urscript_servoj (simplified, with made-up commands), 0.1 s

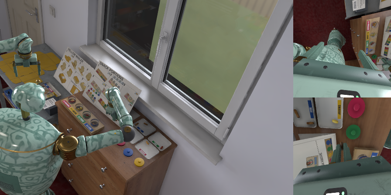R joints 103 54 -85 100 -139 128 102, 504 -320 1052, 4 -14 -99, -97 22 -7, 10. L joints 159 37 -102 96 -92 140 -133, 339 175 1331, 0 0 -100, 61 -79 0, 110. Torso joints 313. Base. Camera -742 -743 2404, 74 15 -65, 32 -93 16
right: servoj([1.8009, 0.9401, -1.4844, 1.7397, -2.4275, 2.2421, 1.7767])
right: rq_move(233)
left: servoj([2.7805, 0.6374, -1.7872, 1.6819, -1.6035, 2.4448, -2.3188])
left: rq_move(0)
set_torso([0.313])
set_base([0.000, 0.000, 0.0000])

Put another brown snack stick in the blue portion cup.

right: servoj([1.7189, 0.8728, -1.3667, 1.8345, -2.3805, 2.2758, 2.0738])
right: rq_move(237)
left: servoj([2.7806, 0.6384, -1.7869, 1.6826, -1.6034, 2.4443, -2.3184])
